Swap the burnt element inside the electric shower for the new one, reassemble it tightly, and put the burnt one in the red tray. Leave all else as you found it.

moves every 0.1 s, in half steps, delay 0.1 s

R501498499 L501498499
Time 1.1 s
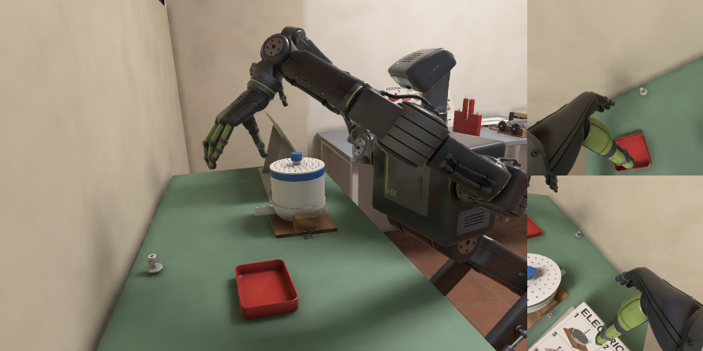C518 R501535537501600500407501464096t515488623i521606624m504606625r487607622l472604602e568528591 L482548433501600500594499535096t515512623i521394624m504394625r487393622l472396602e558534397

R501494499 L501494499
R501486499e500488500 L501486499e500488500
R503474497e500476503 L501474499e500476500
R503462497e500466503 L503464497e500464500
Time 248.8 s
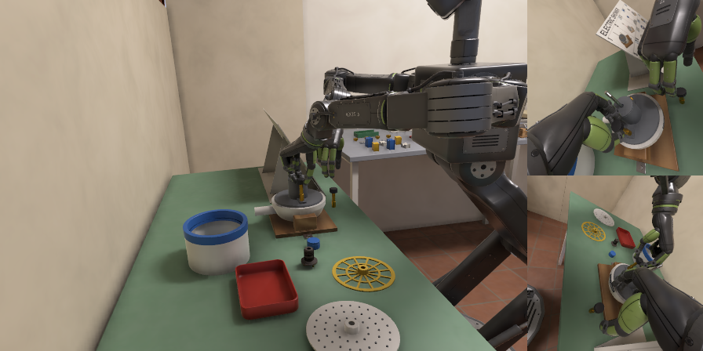C518 R548584511500600500453500412068t515505624i524589626m506589626r490540566l478539559e570525608 L520579480499599512549511414016t516468623i523437625m506436626r490459557l479459551e574528391

L501500499512572516500e488592514
L500500500511580517500
L500500500505590520500t498484495m500514493r500499499
L501500501501596521500
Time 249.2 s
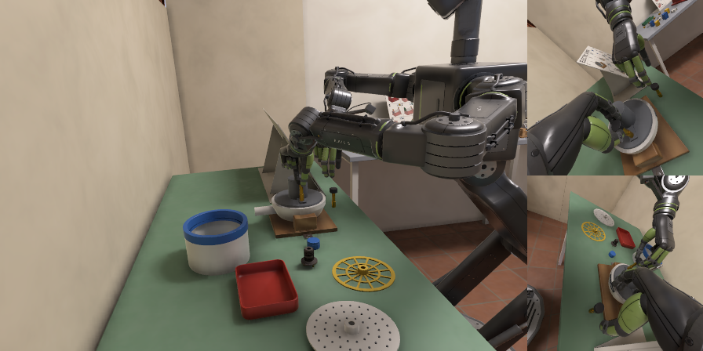C518 R548584511500600500453500412068t515505624i524589626m506589626r490540566l478539559e569525608 L520579480497598521494521402016t516467623i524437626m506435627r490458556l478458551e569542397

L501500504498596521500
L503500503496598523500e443494580
L503500503496600523500e448474582
L503500503495584518500
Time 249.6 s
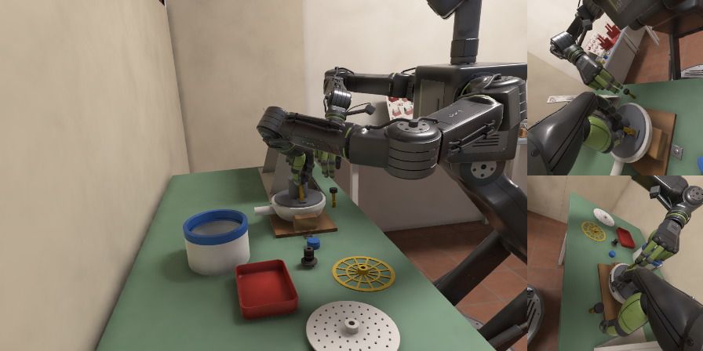C518 R548584511500600500453500412068t515505624i524589626m506589626r490540566l478539559e569525608 L520579480497597523428514432017t514468623i523438625m507436626r490457556l478458551e558540412

L503498503497546511500
hold
hold
hold
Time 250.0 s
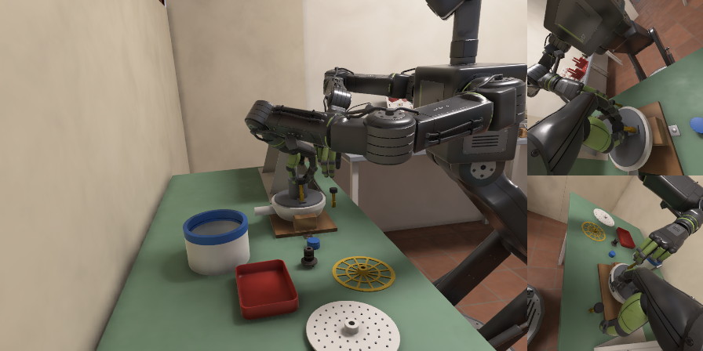C518 R548583511500600500453500412068t515505624i524589626m506589626r490540566l478539559e570525608 L520579480497597523411508456017t514470624i523439625m507436626r490457556l478458551e556539417

Lt500489497i499505498m499508496
L503500503500496497500t500498500i500501500m500501500
L503498500506478495500t500502500i500498500m500498500
L503498497510456490500t500503500i500496500m500496500
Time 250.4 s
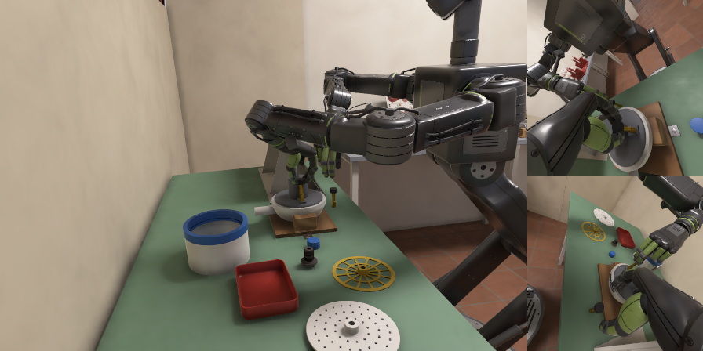C518 R548584511500600500453500412068t515505624i524589626m506589626r490540566l478539559e570525608 L520579480498597523412509453019t514471624i524438625m507436626r490457556l478458551e556540415

L503500497511428482500t500506500i500493500m500493499r500501501l500501501e538516435
L503500497509408475500t501506500i500493500r500501502l501503503
L504498496508396471500t501503500m500497499r500501505l500501504
L504496499505396470500r500501504l500501504
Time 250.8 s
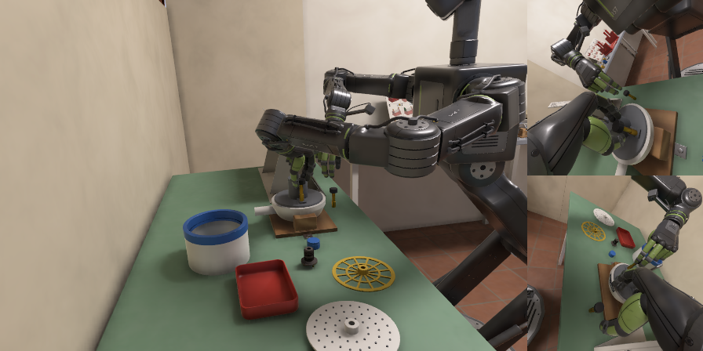C518 R548584511500600500453500412068t515505624i524589626m506589626r490540566l478539559e570525608 L520580480496596528455524414032t515477624i524431625m507429625r490458557l479461552e568543399

L504496502500408473500r500501507l500499504e550474442
L503496503495420477500l501501504
L501496504491424481500r500501504l501501504
L504496507486434485500e506448489
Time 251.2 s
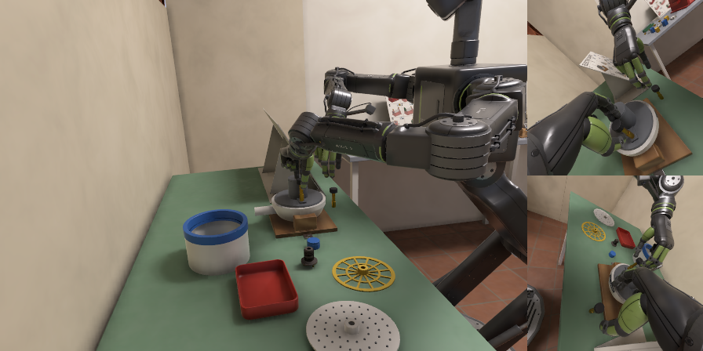C518 R548584511500600500453500412068t515505624i524589626m506589626r490540566l478539559e570525608 L520579480497597523524523406032t515477624i524429625m507429625r490460564l479461558e576536390

L503492509482440487500r500500501
L503492509481442488500
L503496506482438489500e476480525
L501496504485430492500
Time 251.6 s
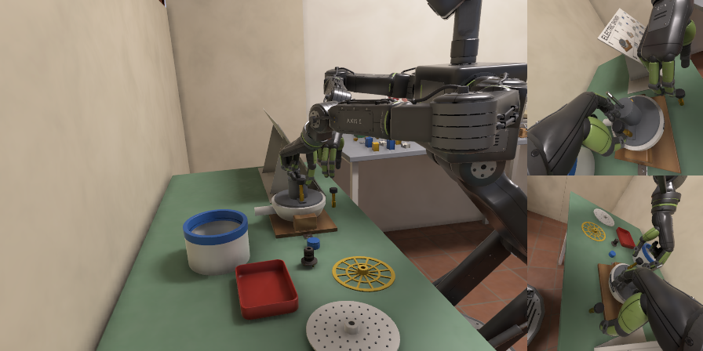C518 R548584511500600500453500412068t515505624i524589626m506589626r490540566l478539559e569525608 L520579480499600509565507424032t515477624i524429625m507429625r490460566l479461559e573527392

L501494504487424495500
L500494503490416498500
L500496503496404498500
L500498500506396497500
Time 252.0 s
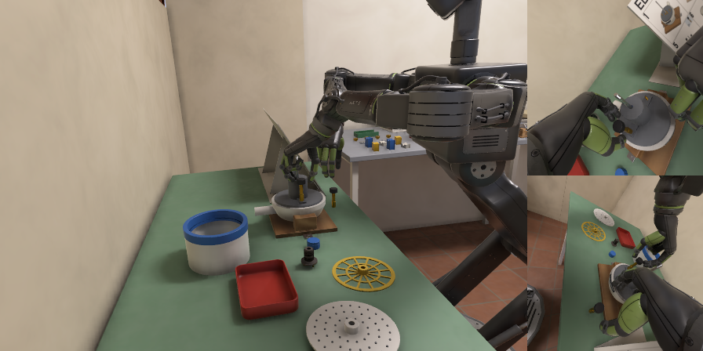C518 R548584511500600500453500412068t515505624i524589626m506589626r490540566l478539559e570525608 L520578481500600500597500474032t515477624i524429625m507429625r490460566l479461559e565525401

L500500497516392496500
L502500496517414498500
L503500497510458499500
L503500497501488499500
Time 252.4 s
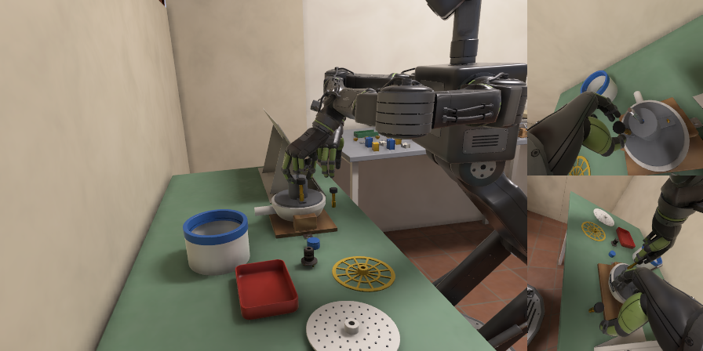C518 R548584511500600500453500412068t515505624i524589626m506589626r490540566l478539559e570525608 L520578481498599510592498540032t515477624i524429625m507429625r490460566l479461559e559527410

hold
hold
L501502499514456492500t500496500i500503500m499504500e491502517
L502504496526416487500
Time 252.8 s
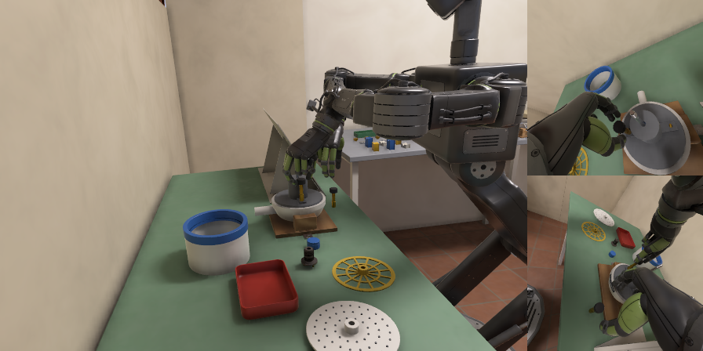C518 R548583511500600500453500412068t515505624i524589626m506589626r490540566l478539559e570525608 L520578480499599512589496545032t515477624i524429625m507429625r490460566l479461559e558527412

L501504499520416487500i500503500m500504500e482502536
Re500508500 L503502500510434488500t500497500i500503500m500504500e485472536
L501498501503448489500t500497500i500503500m500504500e489454535
L501498501499460490500t500497500i500503500m500504500e492456535
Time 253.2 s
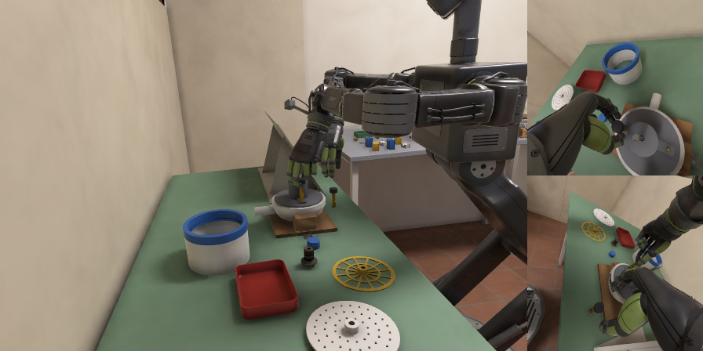C518 R548584511500600500453500412068t515505624i524589626m506589626r490540566l478539559e569526608 L520579480497597523549481585023t515473624i524434625m506435625r490460566l479461559e555523419

L501496501499472493500t500502500i500503500m500499500e495468527
L503498500500486497500i500503500e498480515
L503498500500510503500t501500500i500499500m500501499e504480499
L503498500497538508500t501491498i499502499m500506498r500500499l500499499
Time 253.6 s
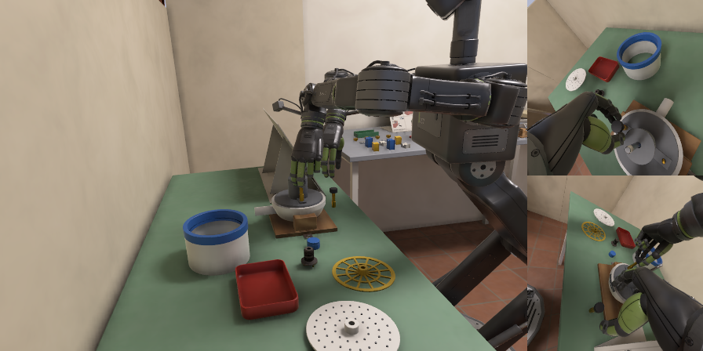C518 R548584511500600500453500412068t515505624i524589626m506589626r490540566l478539559e570526608 L519579481497597522533480592024t515474624i524436625m506434625r490460566l479461559e555516422

L503498500490566512500t501483496i499506498m500509497r500500497l500500498
L503496503484586515500t502479493i499509497m499511496l501500497e517488468
L503496503478596512500t501481494r500500497l501500497
L503496503476598509500i499509497r500500497
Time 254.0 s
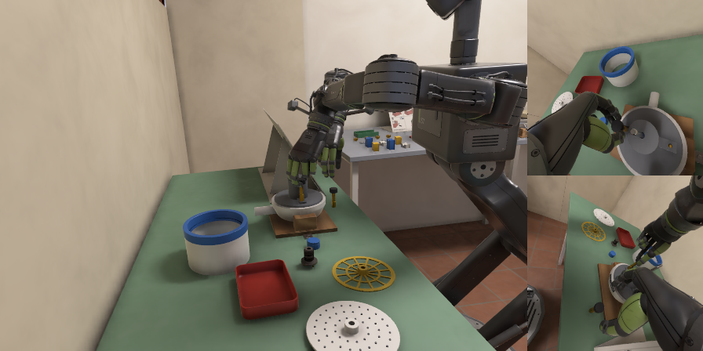C518 R548584511500600500453500412068t515505624i524589626m506589626r490540566l478539559e570526608 L520579481499599515577491563017t516469623i524436625m506436625r491460563l479461557e558514415

L501496501479600506500m500511496l500500498
L501496501483600505500t500483495r499500497l500500498
L501496501490598504500l500500498
L503498500497596503500r500499497l500499498e543512435
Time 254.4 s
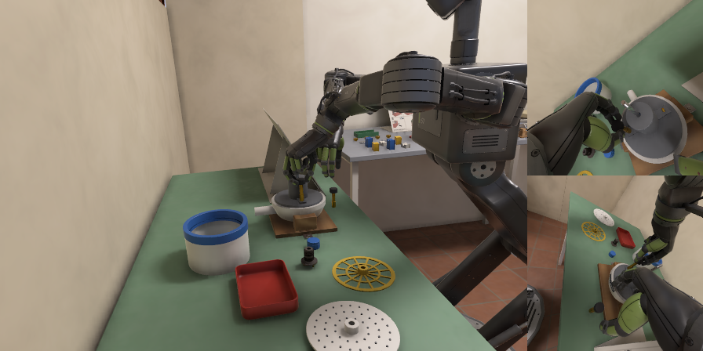C518 R548584511500600500453500412068t515505624i524589626m506589626r490540566l478539559e570526608 L520579481501600500600499493017t516468623i524437625m506436626r490460560l479461554e565516404

L501498499506588503500
L501498499508578503500
L501498499510572505500t499484495m500511495r499499498l500499499
L501498499512564508500
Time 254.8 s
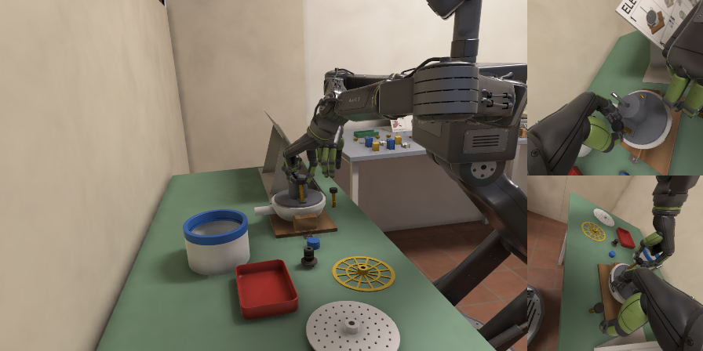C518 R548584511500600500453500412068t515505624i524589626m506589626r490540566l478539559e570526608 L520579480500600503576502435017t516468623i524437625m506436626r491459558l479460553e572519394

L501500499515560508500
L501500499517558509500r500499499l500499499e509554483
L501500499515562513500e499576493
L501500499514570515500
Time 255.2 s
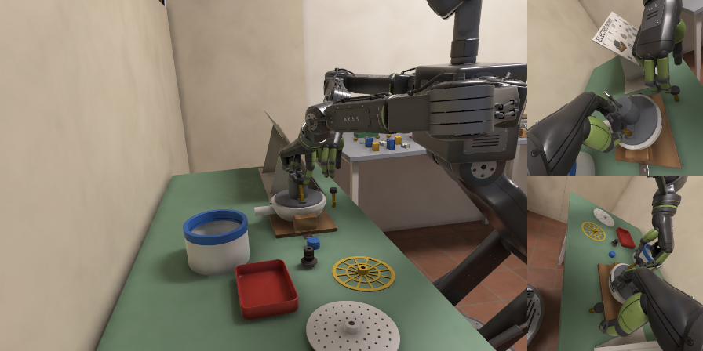C518 R548583511500600500453500412068t515505624i524589626m506589626r490540566l478539559e570526608 L520579480498599515540514409016t516468623i524437625m506436626r490458556l478459551e574530391

L501502499509576516500
L501502501504586519500
L503500503501594521500
L503500503498598521500t499485495m500513493r500499500
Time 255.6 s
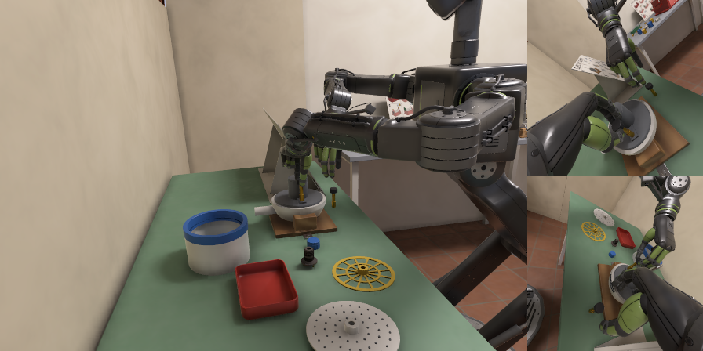C518 R548583511500600500453500412068t515505624i524589626m506589626r490540566l478539559e570526608 L520579480497598521479520404016t516467623i524436625m506435626r490458556l478458551e567539399

L504500504498598521500
L504500504496598523500e449494583
L504500504496590520500
L506500503497556511500
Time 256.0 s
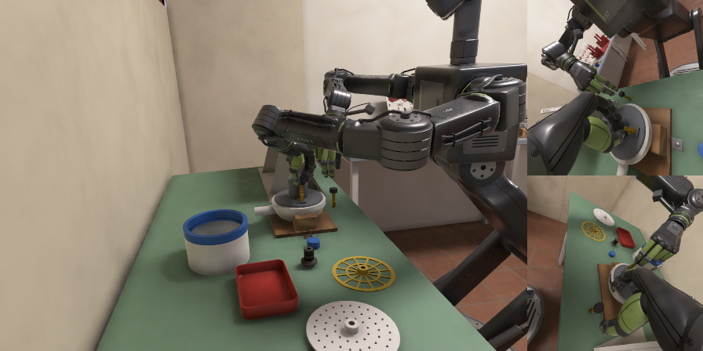C518 R548583511500600500453500412068t515505624i524589626m506589626r490540566l478539559e569525608 L519579480497597523419511443017t516468623i524437624m506436625r490457556l478458551e556538415

hold
Li498507499m500511495
L504500502
Lt499488497i499504499m500508497
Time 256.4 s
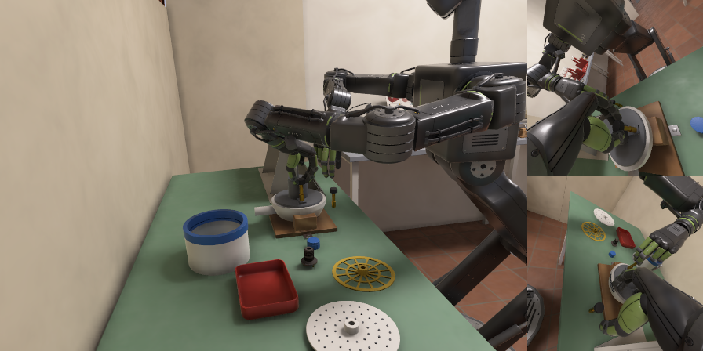C518 R548584511500600500453500412068t515505624i524589626m506589626r490540566l478539559e569526608 L520579480497597523411508456017t516469624i523438625m506437625r490457556l478458551e555538417

Lt500496499i500502499m500502499
L504500502499494499500t500501500i501499499m500499500
L504500499506476495500t500503500i500497500m500497500e511506476
L504500496512454489500t500504500i500495500m500495500
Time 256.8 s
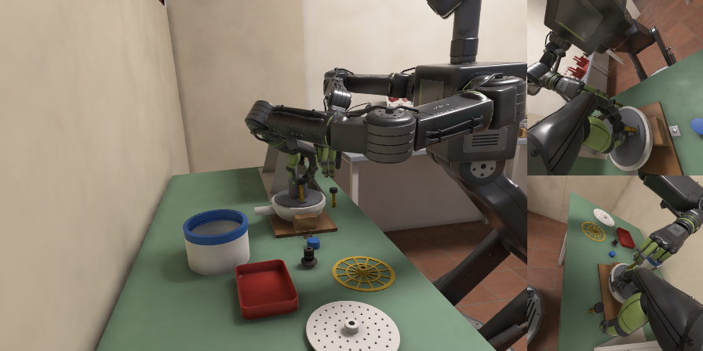C518 R548584511500600500453500412068t515505624i524589626m506589626r490540566l478539559e570526608 L520579480497597524415510449021t516472624i524436624m506435625r490457556l478458551e557538414

L504498496512426481500
L504496496509406475500i500499500e554514420
L503498497508398471500t500502500i500499501m500498500r500500503l500500502
L503498500505398470500i500498501r500500504l500501503e561490427
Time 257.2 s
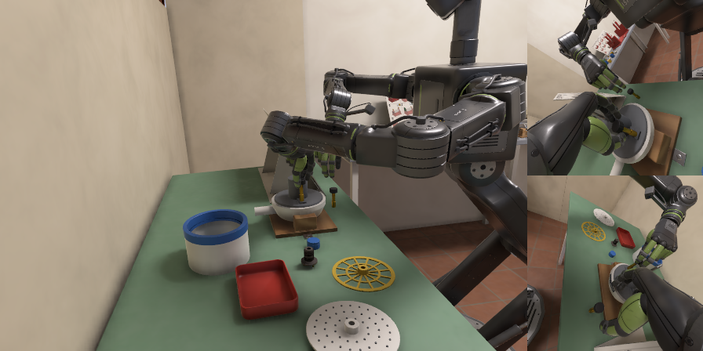C518 R548584511500600500453500412068t515505624i524589626m506589626r490540566l478539559e570526608 L520580480496596528466526410028t516475624i524433624m506431625r490457557l478458551e568541398

L503496503500408473500r500501503l501503504
L503494503495420477500t499501500i500498500r500502506l501502505e534456463
L501494504491426481500r500501504l500500503
L503494506485434484500l500500503
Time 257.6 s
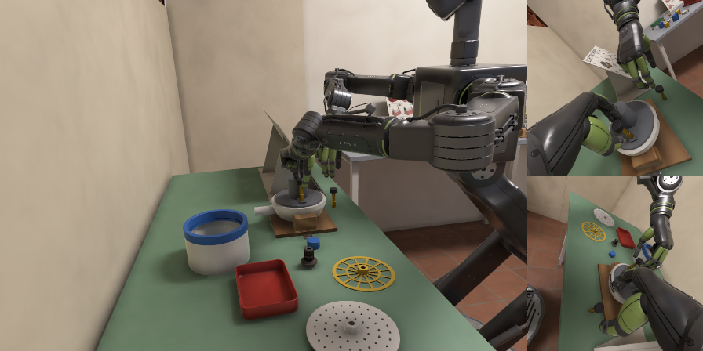C518 R548583511500600500453500412068t515505624i524589626m506589626r490540566l478539559e570526608 L520579480497597522531522408031t515476624i524430625m506430625r490459563l478461557e576533389

L503494509482440487500r500500502
L503492509481442491500
L503494506482440492500l501500501e479476522
L501496504485434492500r500501501l501500501e472510526
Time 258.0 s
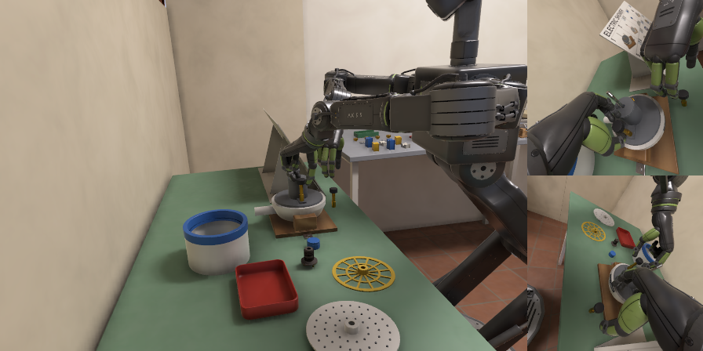C518 R548583511500600500453500412068t515505624i524589626m506589626r490540566l478539559e570526608 L520579480499600507570506429031t515476624i524430625m506430625r490459565l478461559e573524392

L498496504487428495500e465524533
L500496503492418497500r500501501l500500501
L500496503496406498500
L501498501503398497500
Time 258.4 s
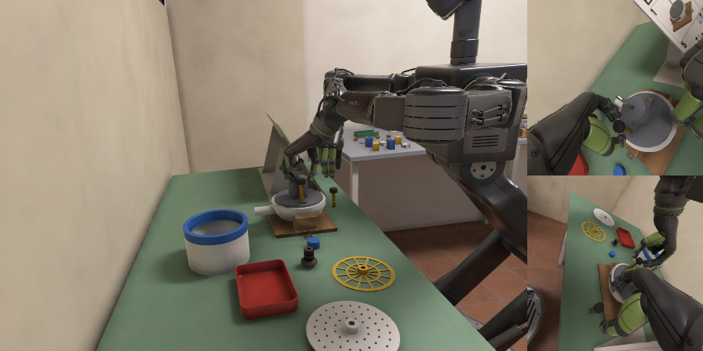C518 R548584511500600500453500412068t515505624i524589626m506589626r490540566l478539559e569526608 L520578481500600500598500482031t515476624i524430625m506430625r490460566l479461560e565526401

L501498499516392496500e460496557
L502500496519410496500e473492541
L502500496510452499500
hold
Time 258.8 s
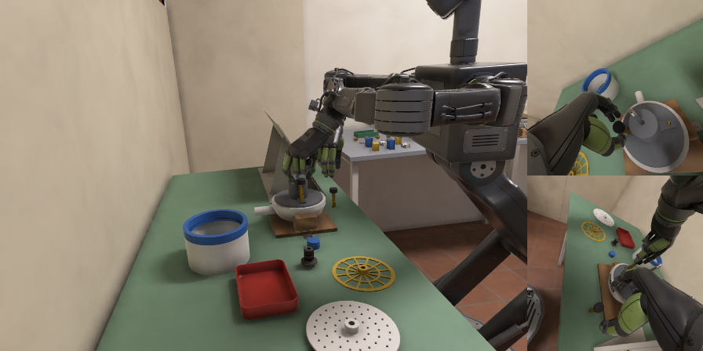C518 R548584511500600500453500412068t515505624i524589626m506589626r490540566l478539559e569526608 L520578481498599511591497541031t515476624i524430625m506430625r490460566l479461560e559525410

hold
hold
L503502497514458492500t500496501i500504501m500505500
L502504496526416487500e483518529
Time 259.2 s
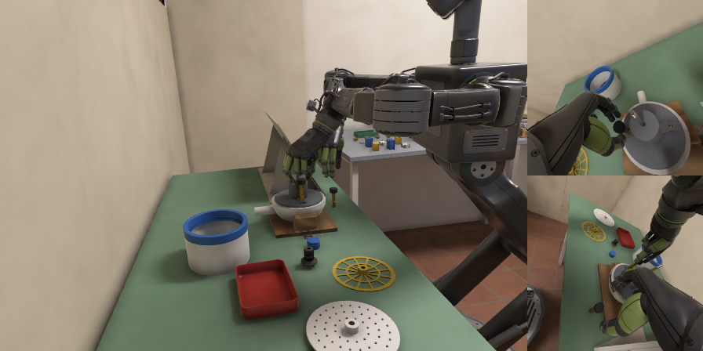C518 R548583511500600500453500412068t515505624i524589626m506589626r490540566l478539559e570526608 L520579480499599515585493552030t515476624i524431625m506431625r490460566l479461560e558526411

L501504499520414487500t500496500i500505500m500505500e482498536
L500502500510432488500t500494500i500507500m500505500e485478536
L501498501503448489500i500507500m500505500e487468536
L501498501499460490500t501500500i500506500m500500499e490464534
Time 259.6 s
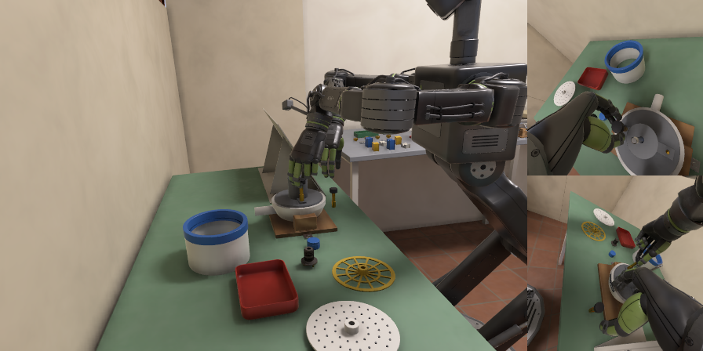C518 R548583511500600500453500412068t515505624i524589626m506589626r490540566l478539559e570526608 L519579480497597523545480587020t514472625i524437626m506435626r490460566l479461560e555523419

L503498500499474493500t501495498i499503498m500504498e495470524
L503498500500486497500t502486496i498506497m499508497r500499498l500500498
L504498502500510503500t502482495i498507497m499509497r500500497l501500497
L503498500498536507500t502484495e509490481
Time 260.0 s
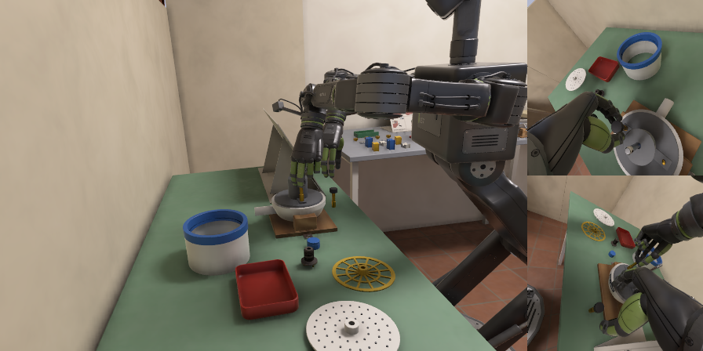C518 R548584511500600500453500412068t515505624i524589626m506589626r490540566l478539559e570526608 L519580481497597522536480591018t515470624i524438625m506436625r490459564l479461558e554519421

L503496500491566511500t502484495i498508498m500509497r500500497l501499497
L504496502482588516500t501483495i498509497r500500497
L503496503477596513500t500482495i498510497l500500498
L503496503476598509500t499481494i498512496m500510496r500500497l500500498
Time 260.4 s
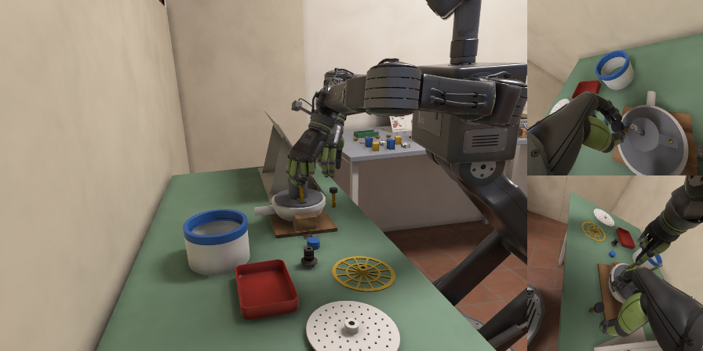C518 R548584511500600500453500412068t515505624i524589626m506589626r490540566l478539559e570526608 L520580481500599512583494556017t516469624i524437626m506436626r490460561l479460555e558517415

L503496503479598506500t499481494i498513496m500512495l500500498
L501496501483598505500r500499497l500499498
L503496500490600504500l500499498e540506438
L501498499498598504500
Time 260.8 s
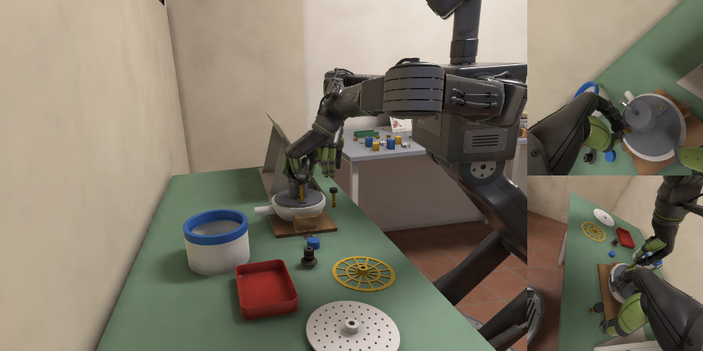C518 R548584511500600500453500412068t515505624i524589626m506589626r490540566l478539559e570526608 L520580481501600499599499485017t515468624i524438626m506436626r490459558l479459553e565518403

L503498497506590503500r499499498l500499498
L503498497508578503500
L501498499510572505500e525512471
L503500497514566506500t499482494i499512496r500498499
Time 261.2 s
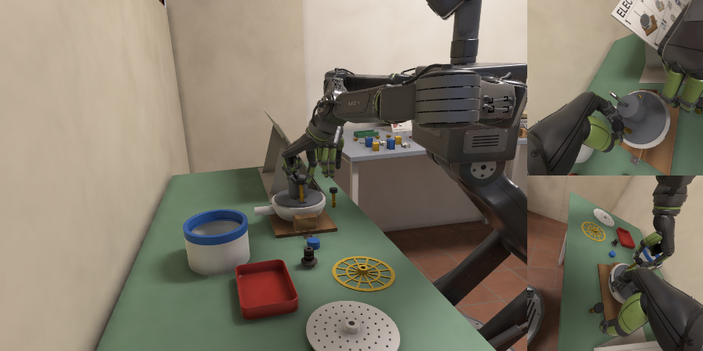C518 R548584511500600500453500412068t515505624i524589626m506589626r490540566l478539559e570526608 L520579480500600504572503431016t517469624i523438626m506437626r490458556l478458551e572521394

L504500499517562509500
L504500499517562509500e509562483
Re499500499 L500500497515564510500e499582496
L500500497514570515500e490588512
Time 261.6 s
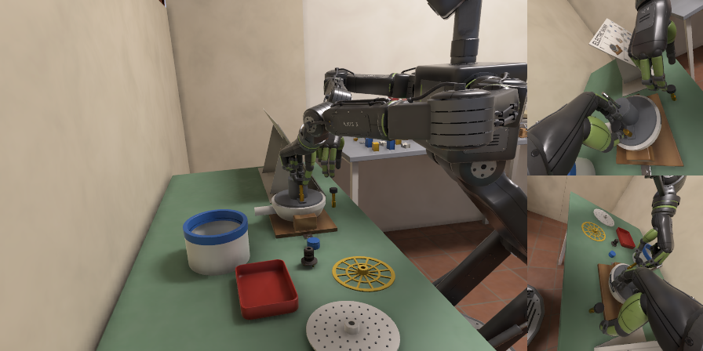C518 R548583511500600500453500412068t515505624i524589626m506589626r490540566l478539559e570526608 L520579480499599516532515407016t514468624i524438626m506436627r490457556l478458551e574532391

L501502499511576517500
L500502500506584519500m499514493
L500500503501594521500
L501500504498598521500
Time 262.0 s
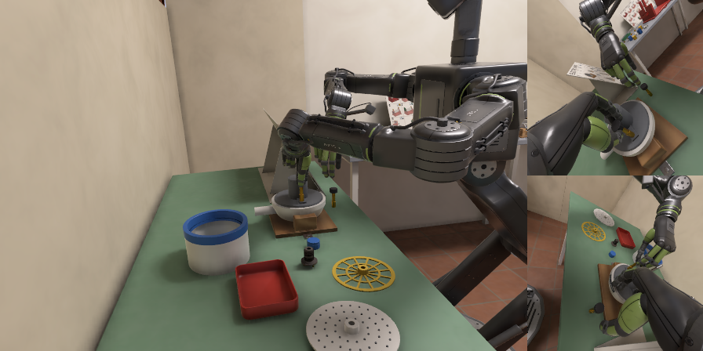C518 R548583511500600500453500412068t515505624i524589626m506589626r490540566l478539559e569526608 L520580480497598522468520407016t513468623i524438626m506435627r490457556l478458551e567542400

L501500504496598523500
L501500504496598523500e449478580
L503500503496586520500
L503500503497548511500
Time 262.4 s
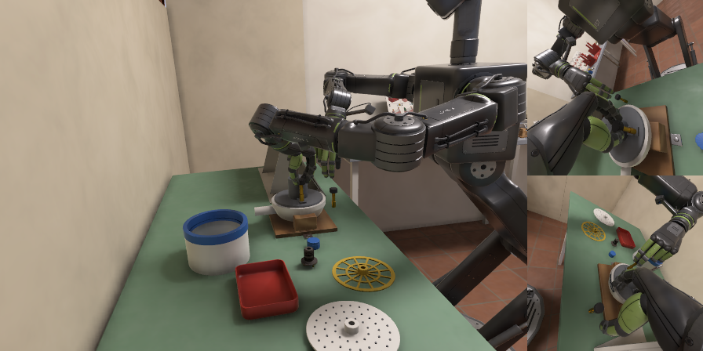C518 R548584511500600500453500412068t515505624i524589626m506589626r490540566l478539559e569526608 L520579480497597523414509450016t514469624i524439625m506437626r490457556l478458551e556539415

hold
hold
Lt500482495i498509497m500510495
L503500503500496500500t500492498i499504499m500505498
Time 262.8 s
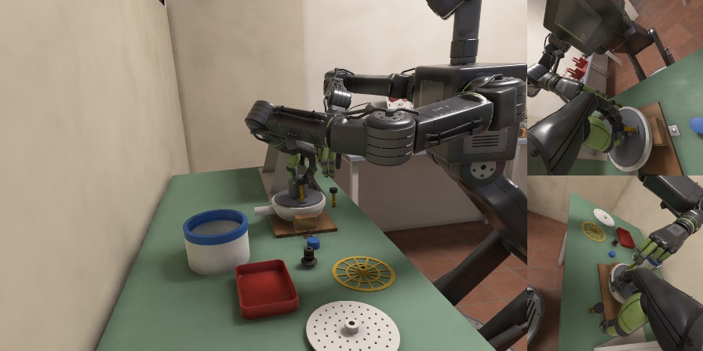C518 R548583511500600500453500412068t515505624i524589626m506589626r490540566l478539559e570526608 L520579480497597523411508456016t514470624i524439625m506437626r490457556l478458551e555539417

L503500500504478496500t500501500i500499500m500499500
L501500499509456489500t500502500i500497500m500497500e523514460
L503500497511430482500t500504500i500495500m500495500
L503498497509408475500t501506500i500491500m500493500r500501502l500501501e555516418
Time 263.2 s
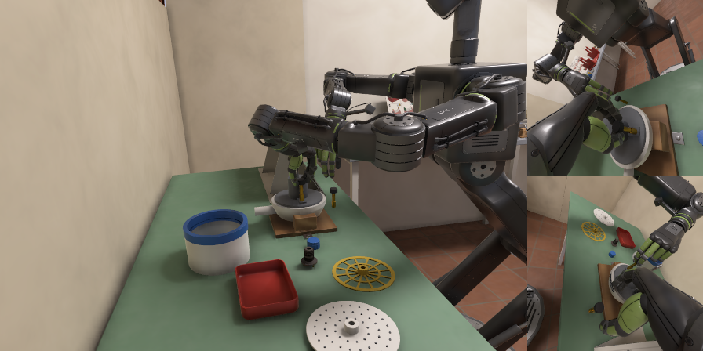C518 R548583511500600500453500412068t515505624i524589626m506589626r490540566l478539559e570526608 L520580480497596527430517431023t513473624i524436625m506434626r490457556l478458551e561542408

L503498497508398471500t502506500m500495500r500502506l500502505
L503496497505398470500t501502500m500498499r500502504l500501504e564498424
L503496500501406475500i500499500r500503504l501501506e552478441
L503496503495416477500r500502504e537456457
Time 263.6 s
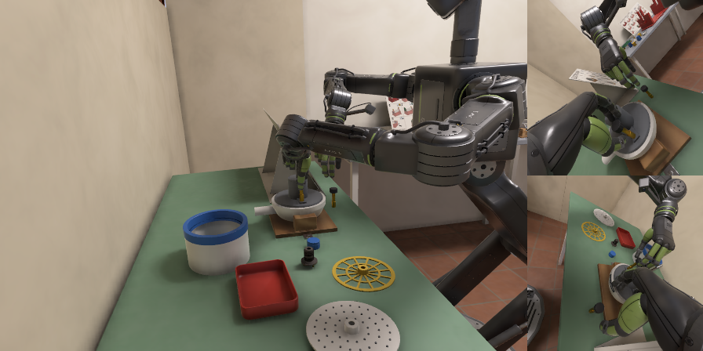C518 R548583511500600500453500412068t515505624i524589626m506589626r490540566l478539559e570526608 L520579480497596527499527404033t515477624i524429625m506430625r490459561l478460555e573541393

L503496506491424478500l501501504
L503494506486434485500l500500502
L501494507482440489500r500500502
L501492507481440488500l500500501
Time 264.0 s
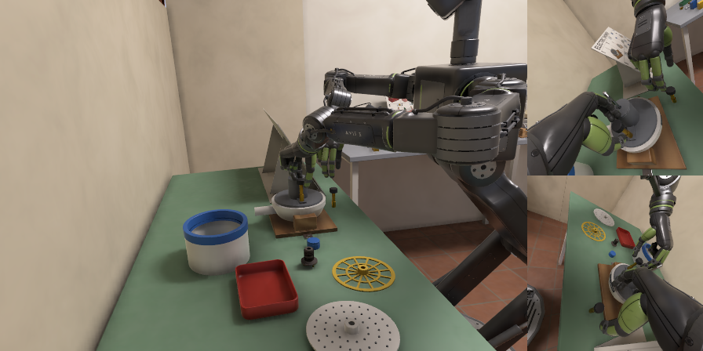C518 R548584511500600500453500412068t515505624i524589626m506589626r490540566l478539559e570526608 L520579480498599515550514415032t515477624i524429625m506430625r490461564l478461559e576530390

L501492507482438489500r500499501e479452522
L503496506485436492500r500499501e475460529
L503496506487432495500
L501496504489424497500
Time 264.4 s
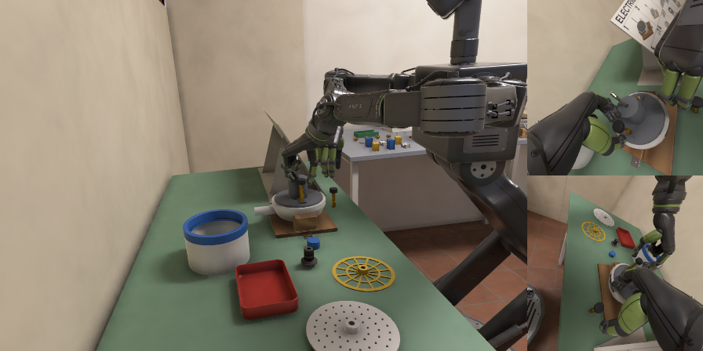C518 R548583511500600500453500412068t515505624i524589626m506589626r490540566l478539559e569526608 L520579481500600502585501448032t515477624i524429625m506430625r490460566l479461560e570522395

L500496503496414498500
L501496501499404499500e452486566
L500498500499396499500
L500496500500410500500e456486582
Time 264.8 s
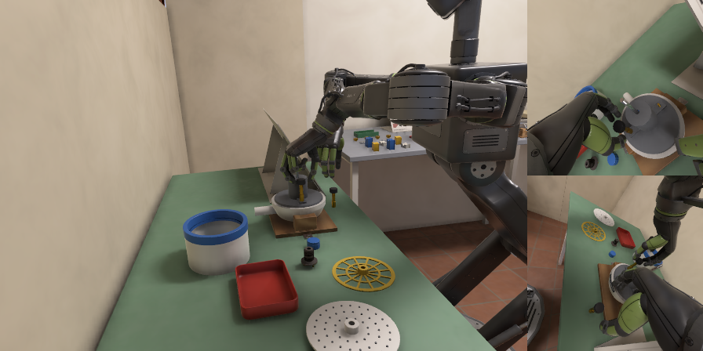C518 R548584511500600500453500412068t515505624i524589626m506589626r490540566l478539559e569526608 L520578481500600500599500515032t515477624i524429625m506430625r490460566l479461560e560520409

L503498503500450500500
hold
hold
hold
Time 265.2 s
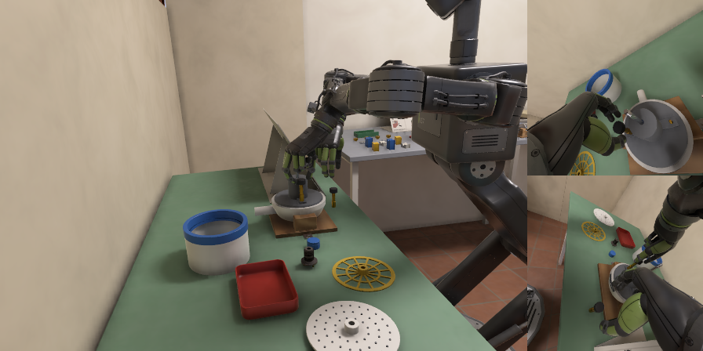C518 R548584511500600500453500412068t515505624i524589626m506589626r490540566l478539559e570526608 L520578481500600500593500537032t515477624i524429625m506430625r490460566l479461560e558518415

hold
R500524500t500510500i500491500m500491500 L501500499500454500500t500495500i500505500m500504500
R499548501t500513500i500489500m500488500 L503502500500414500500e472482578
R500552503t500512500i500489500m500488500 L501504504499414499500i500505500m500504500e480454581
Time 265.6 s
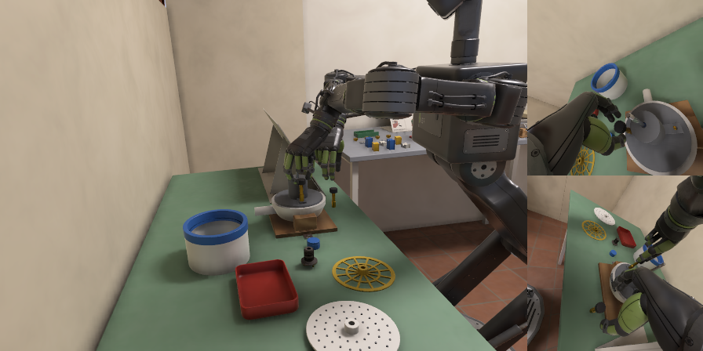C518 R548589511500600500453500412054t515513624i524581626m506581626r490540566l478539559e569529608 L520579481500600500577500564026t515473624i524433625m506433625r490460566l479461560e554517422

R501546501t500511500i500489500m500489500 L500500503500430500500t500496500i500506500m500504500e490452572
R501538499t500503500i500497500m500498499 L501498499500446500500t500496500i500505500m501504500e498456557
R503530497i500496500m500496500 L503498497500460500500t500496500i500506500m501500500
R503520497t500499500m500499500 L501498499500472500500t500497499i499503499m500502499
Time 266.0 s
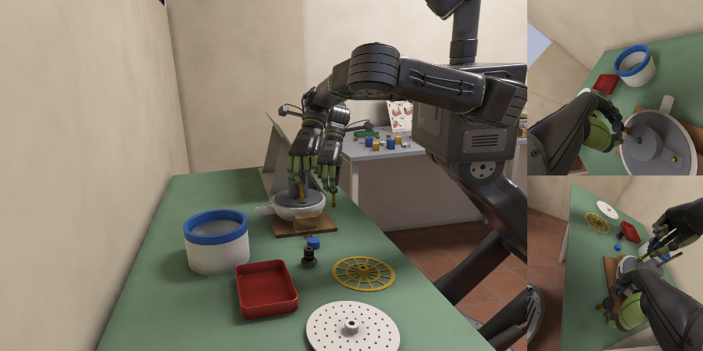C518 R547598511500600500453500412039t515520624i524574626m506574625r490540566l478539559e569535607 L519579481500600500543500590020t515471625i525437626m507435626r490460566l479461560e553509434

R501514499t500507499i499494499m500495499r500500499 L501500499500484500500t502489497i498506498m499506498r500500498l500500498
Rt500504500i500498500m500498500r500500501 L504500499500510500500t504481493i498509496m499510496r500500497l501500497
R503500500t500506499i500496499m500496499r499500500 L504498499500538500500t504479493i498510497m500510496
Rt500498500i500501500m500501500r500500501 L504498499500570500500i498511496m500510496r500500497l501499497
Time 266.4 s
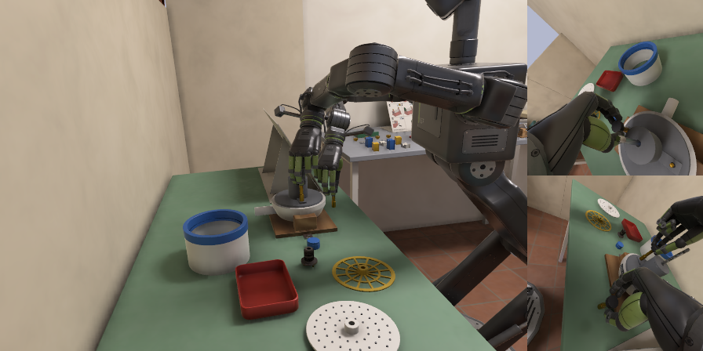C518 R547600511500600500453500412030t515525624i524569625m506570625r490540566l478539559e569536607 L519579481500600500549500587017t516469624i524438625m506436625r490460563l479461557e553509433

Rt500499500i500501500m500501500 L503498497500594500500r500500497
L503498497500606500500i498512496l500500498e531494416
L503500497500608500500t501480493r500500497l500500498
L503500500500606500500e541512409
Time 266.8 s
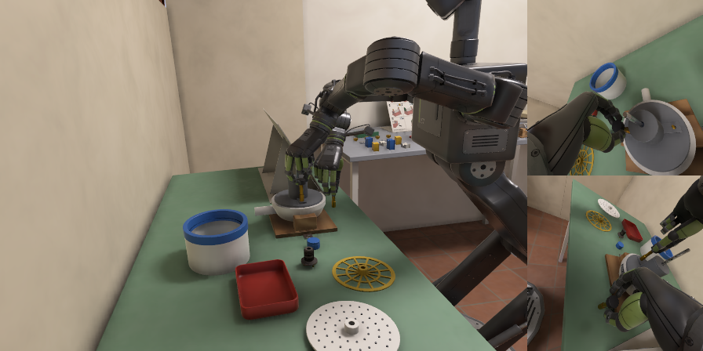C518 R548600511500600500453500412032t515524624i524570625m506570625r490540566l478539559e569536607 L520579481501600500595500530016t517469624i524438625m506437625r490460560l479460555e560508416

L503500500499604501500t499480493r500499497l500499498
L503500500501598501500e544516427
L503500500501590501500
L503500500500580500500m500508497r499499499l500499498
